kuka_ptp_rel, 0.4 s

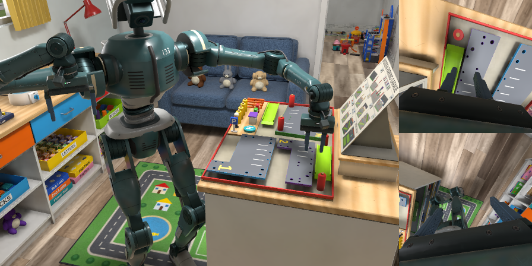R joints 139 86 -101 138 -58 112 -110, 239 -313 347, 0 -1 -100, -19 -98 1, 110. L joints 75 58 -79 71 -96 86 -34, 523 431 131, 0 -1 -100, -73 -69 0, 40. Torso joints 390. Base. Camera 1330 -485 800, -78 43 -46, 50 87 -3

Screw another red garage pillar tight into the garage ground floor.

R: PTP_REL {A1 0.06, A2 -0.03, A3 0.04, A4 0.06, A5 0.09, A6 0.00, A7 0.11}
L: PTP_REL {A1 2.36, A2 -15.22, A3 0.21, A4 -21.41, A5 -1.96, A6 -0.18, A7 8.69}
